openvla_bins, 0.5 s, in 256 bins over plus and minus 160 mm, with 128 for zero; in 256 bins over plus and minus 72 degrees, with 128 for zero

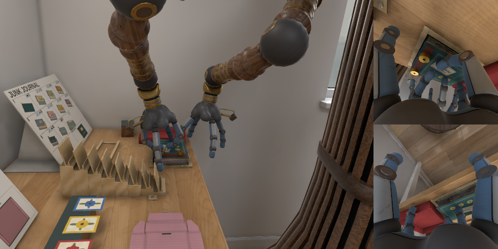R 56 78 1079, -19 95 25, -91 -8 -41, 195, tips 0 -110 179, 110 0 179, 0 110 179, -110 0 179. L -78 94 972, 21 89 40, -97 15 17, 11, tips 0 16 159, 116 0 177, -1 -15 158, -116 0 177. Base. Camera 434, 6 -95 -30

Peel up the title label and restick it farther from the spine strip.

128 128 128 128 128 128 241 128 128 128 128 128 128 128 128 128 128 128 128 122 133 131 129 123 138 18 128 129 129 143 128 120 129 127 130 112 128 120 128 128 128
